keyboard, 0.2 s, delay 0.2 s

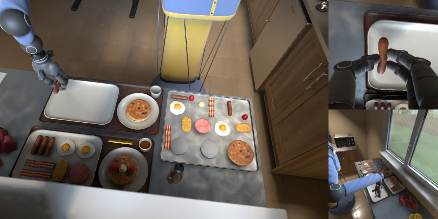R -468 860 625, 1 100 0, 100 -1 -8, 12, tips 0 -18 175, 15 16 177, -15 17 177. Base. Camera 938, 6 86 51, 100 -7 0

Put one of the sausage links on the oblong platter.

> a1 f16 w3 x3
